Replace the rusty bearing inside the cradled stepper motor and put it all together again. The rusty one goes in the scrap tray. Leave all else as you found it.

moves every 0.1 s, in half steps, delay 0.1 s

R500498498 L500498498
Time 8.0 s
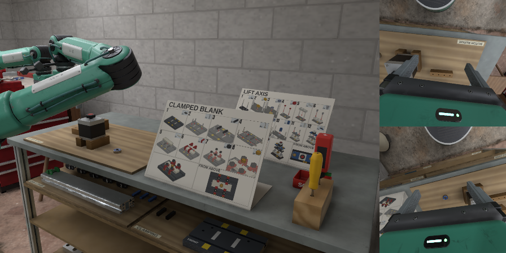C516 R386561528501600500421500561110e449520460 L337571587500600500421500562110e250530617

R500496498 L500496498
R498490498e500492502 L498488498e502492500
R498478498e500480502 L498478498e500480500
R498468498e500470502 L498468498e502470502
R499460496e500464502 L500460498e502464502
R499452496e500460502 L500452498e502458502
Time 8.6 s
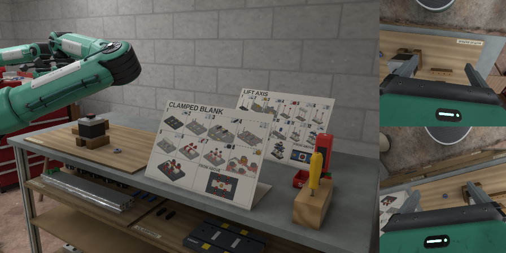C516 R386556528501600500421500561110e449514460 L337566587500600500421500562110e250524617

R500444498e498456502 L500444498e504454499
R498450498e498458502 L498450498e502458500
R498456498e500460502 L498456498e502460500
R498460498e500462502 L500460498e502462502
R500460498e500462502 L500460498e502462502
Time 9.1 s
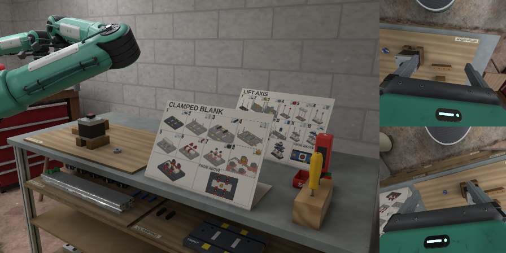C516 R386543528501600500421500561110e449503460 L337554587500600500421500562110e250512617

R500458498e500462502 L499458496e502460502
R500460498e500462502 L497458497e502462502
R498456498e500460502 L498456498e502460502
R497458497e500460502 L500458498e502460502
R498456498e500460502 L500456498e502458502
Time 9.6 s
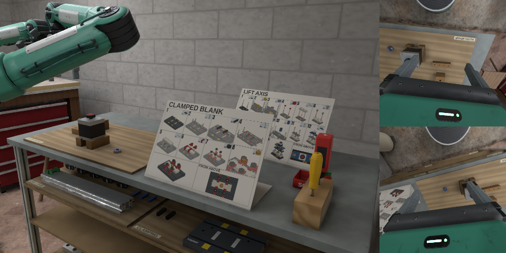C516 R386532528501600500421500561110e449491460 L337543587500600500421500562110e250501617

R500458498e500462502 L500458498e502460502
R500456498e500460502 L498456498e502460500
R499460496e500462502 L498458498e502462502
R498458498e500460502 L500456498e502458502
R498458498e500460502 L499458496e502460502
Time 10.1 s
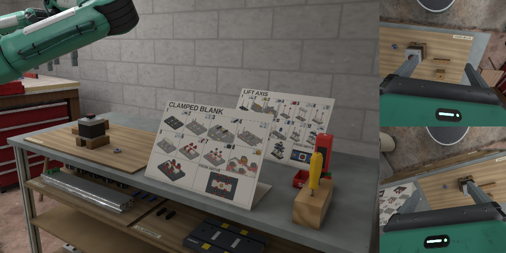C516 R386522528501600500421500561110e449481460 L337532587500600500421500562110e250490617

R498454498e500458502 L499454496e502458500
R499458496e500462502 L498458498e502462502
R499456496e500462502 L498456498e502460502
R500456498e500460502 L500456498e502458502
R498458498e500460502 L500458498e502460502
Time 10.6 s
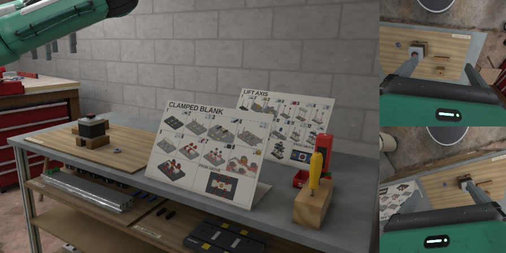C516 R386510528501600500421500561110e449469460 L337520587500600500421500562110e250479617

R498460498e500462502 L500460498e502462502
R498466498e502466502 L498466498e502464502
R498474498e502472502 L497476497e500470502
R499486496e502484502 L497486497e502484502
hold
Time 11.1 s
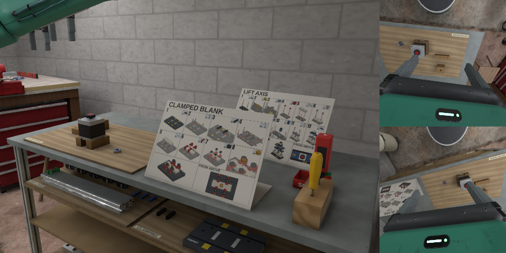C516 R386502528501600500421500561110e449461460 L337512587500600500421500562110e250470617

hold
hold
R498496498 L500496498
hold
B501498502
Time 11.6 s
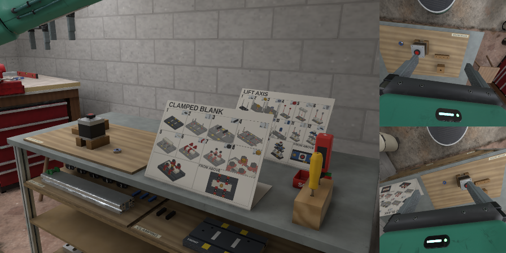C516 R386502528501600500421500561110e449461460 L337512587500600500421500562110e250470617

B504489507
L500498498 B508477516
B512464525
B516454531
B520446536
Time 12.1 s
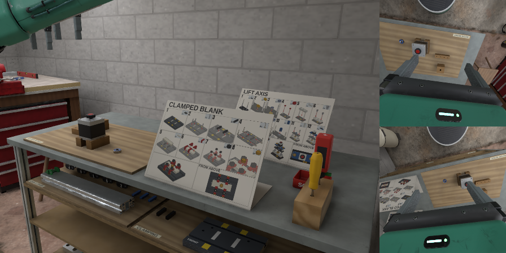C516 R398502530501600500417500555110e463461465 L344512584500600500417500556110e254470609

B522441541
B522439542
B521442540
B520446538
B517453533
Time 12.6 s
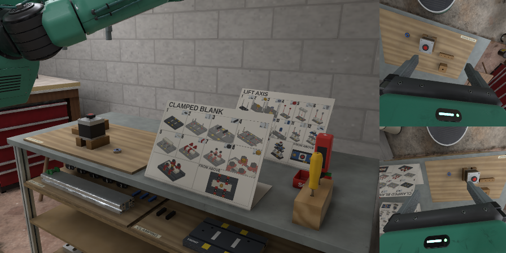C516 R418502534500600500410500543110e493461481 L357512581499600500410500544110e265470593

B513462526
B509474518
B505487509
hold
hold
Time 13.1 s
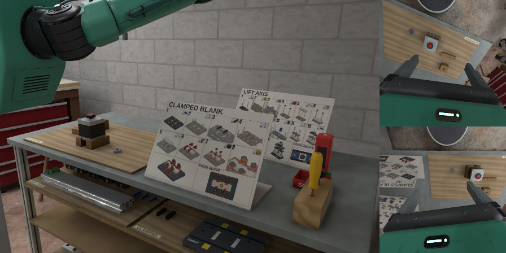C516 R426502537500600500408500538110e504460489 L363512580499600500408500539110e270471587

hold
hold
hold
hold
hold
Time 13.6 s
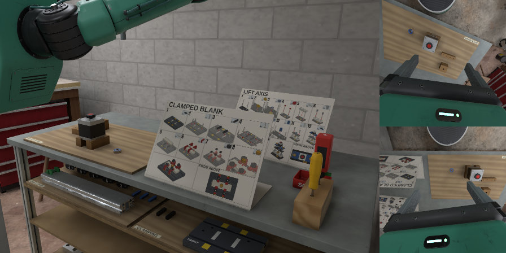C516 R426502537500600500408500538110e504461488 L363512580500600500408500539110e270470587

hold
R517506486500512500464 L506526501500502500460
R544514476500526500500 L519554502500504500460
R565518469500536500500 L531582503500508500460
R570520466500538500500 L538592506502508500479e533540519
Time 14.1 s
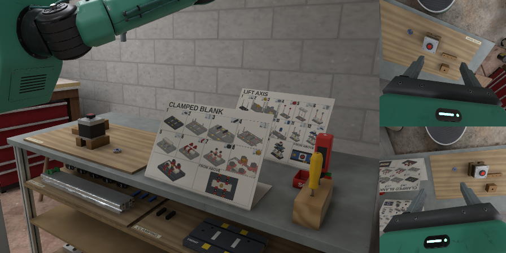C516 R435505533500600500417500555074e509464480 L367525582500600500409500542063e273475589

R568522464500540500500e530526424 L538602506502508500500e537542520
R566520463500538500500e526526423 L536600506500510500500e537544518
R564518465500538498500 L532600507500510498500
R564518465500538498500 L532598507502508498500
R564520465500540500500 L534602507502508500500
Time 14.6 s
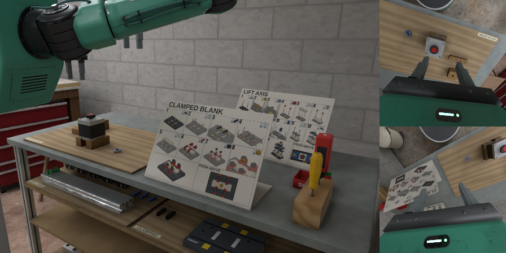C516 R452510525500600500438500579074e516472459 L376549584500600500413500549063e283488594

R566520465500540500500 L536600506502508500500
R566520465500538498500 L534600507500508500500
R566520467500540498500 L530600506500508500500
R564520467500540500500e501532430 L517584504502506498500e528540506
R564520467500540500500e497530431 L507566503
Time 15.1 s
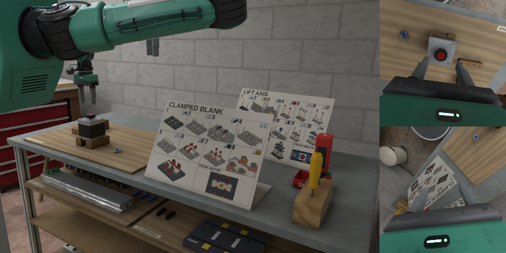C516 R470516517500600500471500596074e518483439 L384575586500600500416500555063e293501596

R562518466500538498500 L500536500
R562518466500538498500 L498512498500500500500
R564518467500538498500
R566518467500538500500
R566520467500540500500
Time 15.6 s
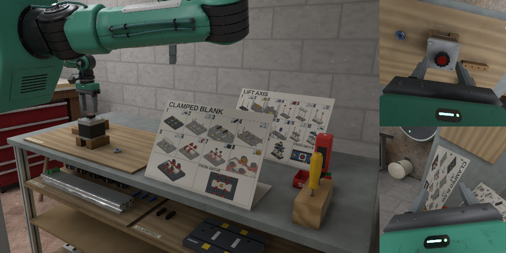C516 R488522508500600500506500600074e516492422 L385580586500600500416500555063e294503596

R564520465500540498500
R564518465500540498500
R562518468500538498500
R564520467500538498500
R564518467500538498500
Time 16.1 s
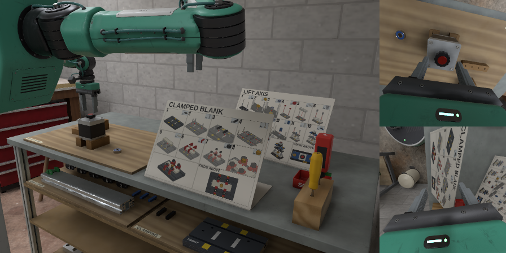C516 R508528499500600500544500590074e512498409 L385580586500600500416500555063e294503596

R566518467500540500500e484518473
R566520467500540500500e486522474
R564518467500538498500
R564518467500538498500
R564518467500540498500
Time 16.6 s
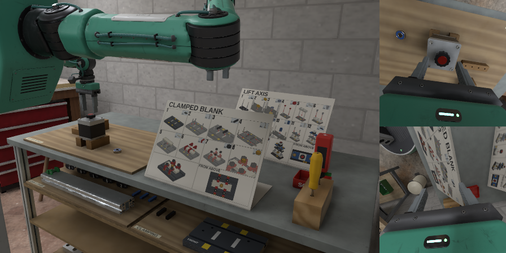C516 R525533491500600500571500571074e508502402 L385580586500600500416500555063e294503596

R564518465500540498500
R564518467500538498500
R564520467500538500500
R564520467502538500500
R564518467502540498500
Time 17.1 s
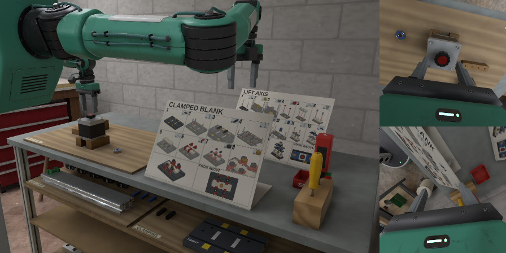C516 R543539483499600500591501541074e506503398 L385580586500600500416500555063e294503596

R564518465500540498500e500504502
R566518467500538498500e503502505
R566518467500538498500e507500511
R564520467500540500500
R562518468500538500500
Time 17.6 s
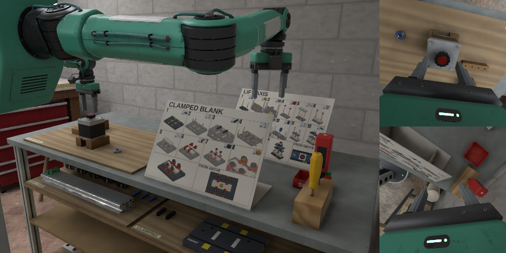C516 R562545474499600500600501505074e506504399 L385580586500600500416500555063e294503596

R564518467500538498500
R566518467500540498500
R566520467500540498500
R564520467500538498500
R564520467500538498500
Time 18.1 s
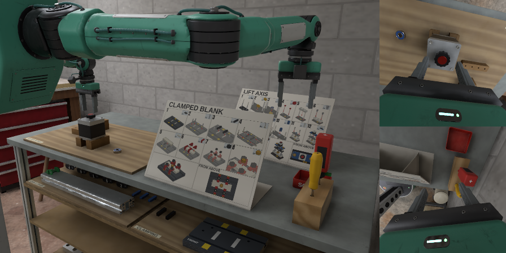C516 R581552465499600500594500467074e509501404 L385580586500600500416500555063e294503596

R564520467500538498500
R561524468500538498500
R544538478500528500500
R526546486500516500500
R509532494500506498500
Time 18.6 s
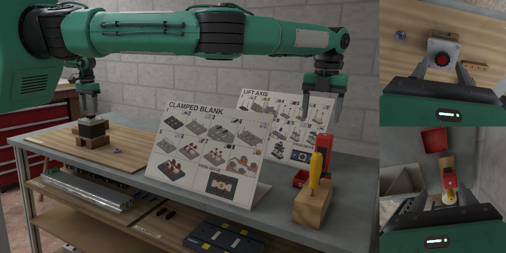C516 R594560459499600500584501445074e513498412 L385580586500600500416500555063e294503596

hold
R496496499
hold
hold
hold
R496496499 L498498498
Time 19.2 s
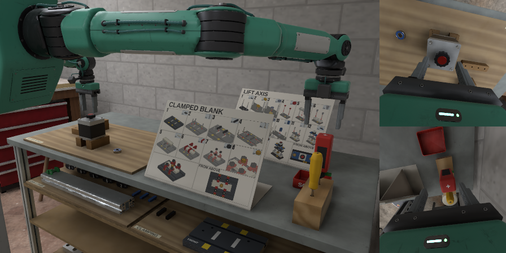C516 R594562459500600500583500445074e513499412 L385580586500600500416500555063e294503596

R493494497
hold
R496494499 L496498499
L496498499
hold
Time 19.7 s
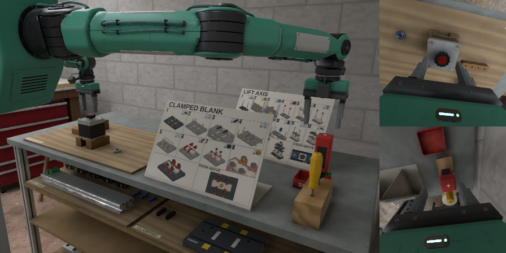C516 R594561459500600500583500445074e513499411 L385580586500600500416500555063e294503596

R501506494 L498504498
R511524483502498500500 L500518498
R514540480 L500530498
R508552488500498500500 L500532500
R499558496 L498524500
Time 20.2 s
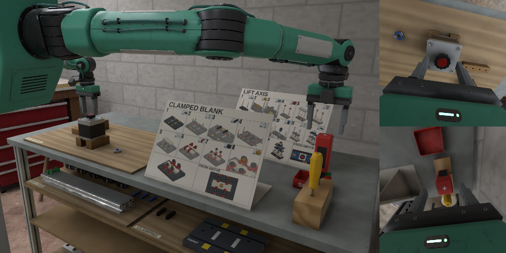C516 R596568457500600500584500446074e514499414 L385585586500600500416500555063e295506596

R496560499500500500500
R496556499
R495550497
R495538497
R496516499
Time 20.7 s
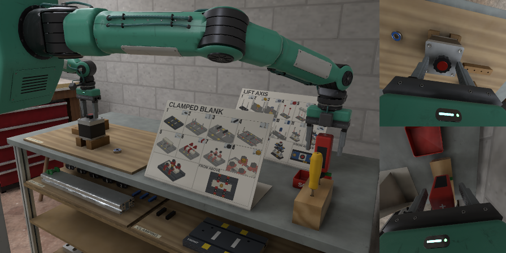C516 R596584456500600500584500446074e515500418 L385587586500600500416500555063e295507596

hold
hold
R498496498
hold
hold
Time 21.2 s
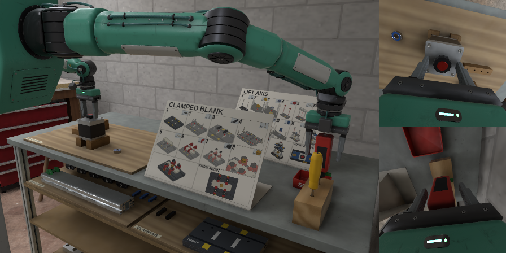C516 R596585456500600500584500446074e515500419 L385587586500600500416500555063e295507596

R496496499500500500460 L498500498500500500460
R496496499500500500460 L498500498500500500460
R496496499500500500464 L498498498500500500460
hold
hold
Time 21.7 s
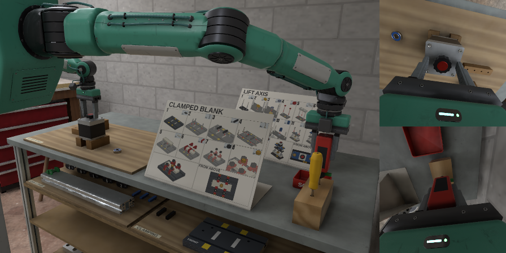C516 R596585457500600500584500446042e515500419 L385587586500600500416500555062e295507596

L496500499500500500460
L496500499500500500480
hold
hold
hold
R496484499 L496496499
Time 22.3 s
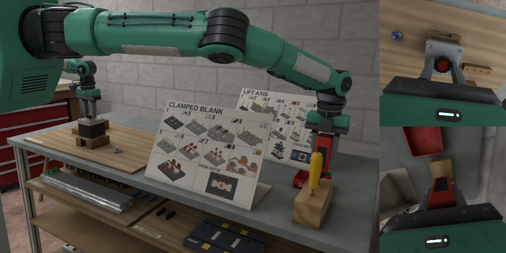C516 R596585456500600500584500446042e515500419 L385587586500600500416500555039e295507596

R498460500 L496488499
R498434500 L496480499
R496420499 L498472498
R495416497 L498472498
R495426497 L498478498
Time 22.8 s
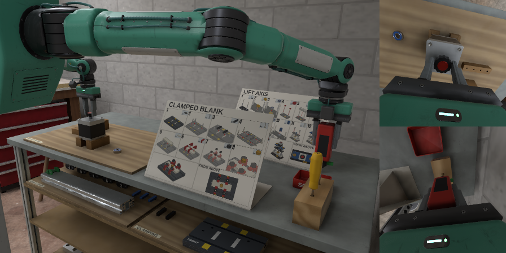C516 R596572457500600500584500446042e514499414 L385583586500600500416500555039e294505596

R498446500 L498484500
R498472500 L498492500
hold
R496496499
hold
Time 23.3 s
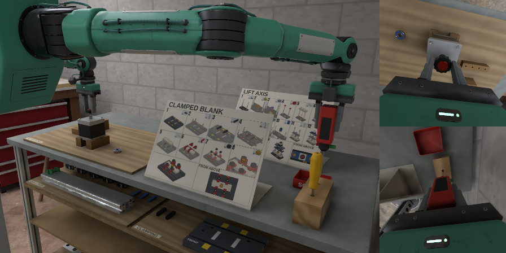C516 R597563457499600500584501446042e513498413 L385581586500600500416500555039e294504596

hold
L496498499
R494494499 L496498499
hold
R495494497
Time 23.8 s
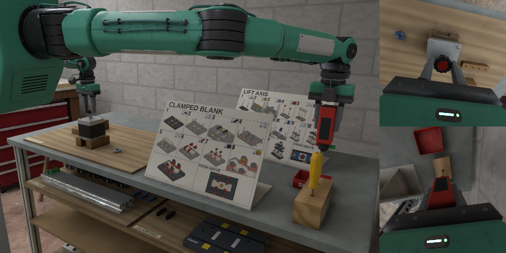C516 R596563457499600500584501446042e513498413 L385581586500600500416500555039e294504596

hold
L496498499
R494494499 L494498499
R472486502500494498500 L484490503
R446476504500486498500 L467480509
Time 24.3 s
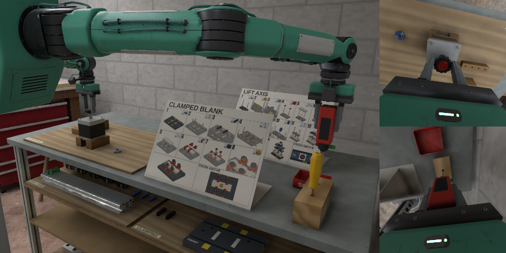C516 R593563457500600500586500448042e512499410 L383580587500600500416500555039e293504596

R417466504500480500500 L438480518
R397462505500474500500 L412488528
R391460506500472500500 L399496535
R391460508500472502500e463516445 L396502538
R392462510500472502500 L402520536
